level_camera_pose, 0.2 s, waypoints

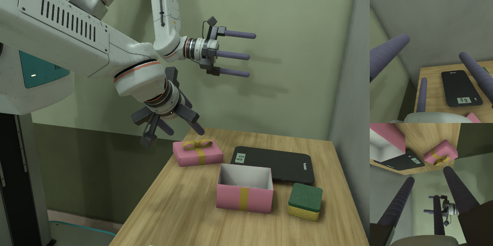R 6 273 714, 36 65 67, -86 51 -3, 72. L 187 155 960, 96 7 -29, -28 -11 -95, 116. Camera 1183, 0 36 93, 100 -1 0
R502568428536565567414551497072 L547539490596507471472489405116

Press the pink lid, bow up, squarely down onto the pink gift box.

R502571436532572561416551483067
